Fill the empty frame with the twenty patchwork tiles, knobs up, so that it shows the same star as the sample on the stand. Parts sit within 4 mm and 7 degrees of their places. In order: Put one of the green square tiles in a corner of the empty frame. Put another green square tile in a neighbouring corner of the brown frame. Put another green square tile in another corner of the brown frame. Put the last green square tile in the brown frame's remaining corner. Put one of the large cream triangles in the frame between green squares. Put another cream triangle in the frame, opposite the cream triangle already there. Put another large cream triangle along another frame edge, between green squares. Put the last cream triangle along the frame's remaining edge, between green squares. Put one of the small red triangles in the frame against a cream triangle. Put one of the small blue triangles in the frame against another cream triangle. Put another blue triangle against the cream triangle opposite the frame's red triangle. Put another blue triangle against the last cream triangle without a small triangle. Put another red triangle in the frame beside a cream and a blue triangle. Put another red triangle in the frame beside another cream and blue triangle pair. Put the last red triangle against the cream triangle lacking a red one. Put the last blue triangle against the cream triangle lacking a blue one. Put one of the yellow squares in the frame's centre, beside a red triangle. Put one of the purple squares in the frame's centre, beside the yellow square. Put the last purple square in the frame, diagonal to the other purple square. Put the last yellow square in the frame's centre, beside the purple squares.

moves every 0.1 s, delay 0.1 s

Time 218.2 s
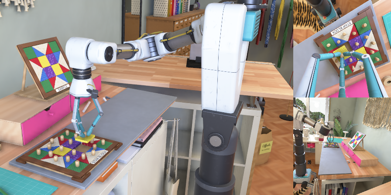C521 R455630489501600500401501486007t500489698i508505699m492504698e513567556

R499513492
hold
R501505498
hold
hold
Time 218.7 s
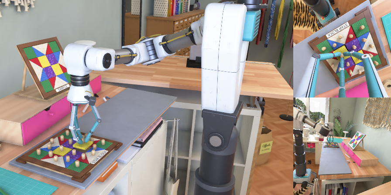C521 R455634486500600500401500486007t500489698i508505699m492504698e512570553

hold
R500504498500502500500
R500506497500504500500
R500509497
R501509498
R501509498
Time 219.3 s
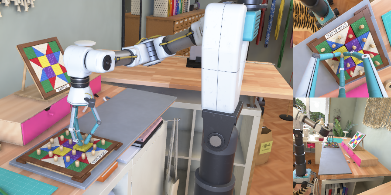C521 R455635486500600500401500489007t500489698i508505699m492504698e512571552

R501508498
R501506498
R501505498
hold
hold
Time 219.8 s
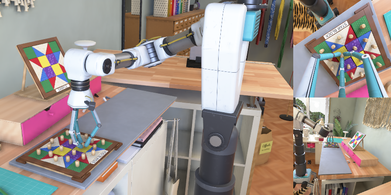C521 R455638486500600500401500490007t500489698i508505699m492504698e513572552

hold
Rt500507497i491494496m509494496
Rt500499500i500500501m500500501
Ri501500500m499500500
Rt500499500i501501500m499501500
Rt500498500i501501499m499501499
Rt500497500i502501500m498501500
Rt500494500i506503500m494503500
Rt500495501i506503501m494503501
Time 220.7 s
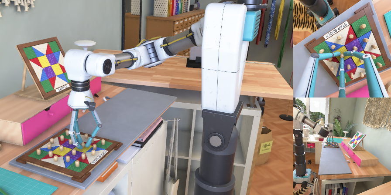C521 R455638486500600500401500490013t500486698i511506699m489506699e513572552

hold
Ri502501500m498501500
Ri501501500m499501500
R501501497t500499500
R501499497
R501495497
R501485498
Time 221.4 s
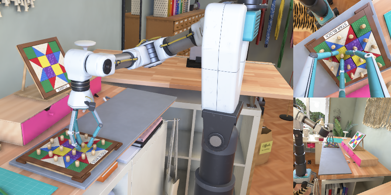C521 R455638486500600500401500490027t500480699i517510699m483510699e513572552

R501470498e501479515
R502455498t500499500i501501500m498501500e499473516
R504444497e496460519
R508438495t500495500i505503500m495503500e496449522
R512435494t500495500i505503500e496435524
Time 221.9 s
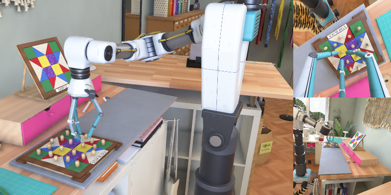C521 R455626485500600500401500490029t500479699i518510699m482510699e511565553

R515436494t500496500m496502500e500438523
R516440494t500493500i506503500m494503500e503438521
R514450494m495503500e506448518
R510465495e510463518
R506479496
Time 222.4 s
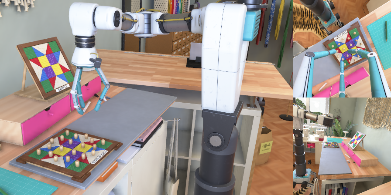C521 R460601484499600500401499489048t500469699i526515700m474515699e506542557

hold
hold
hold
hold
hold
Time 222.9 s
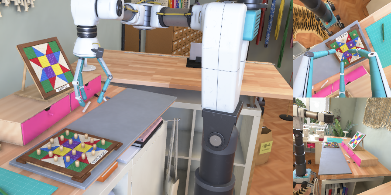C521 R462595484500600500401500490050t500468699i527515700m473516699e506536557

hold
hold
hold
hold
hold
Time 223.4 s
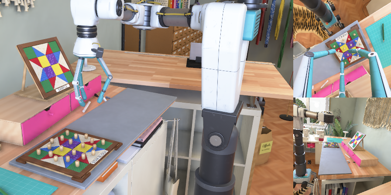C521 R462595484500600500401500490050t500468699i527515700m473516699e506536557

hold
hold
hold
hold
hold
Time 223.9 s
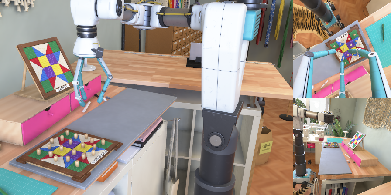C521 R462595484500600500401500490050t500468699i527515700m473516699e506536557

done
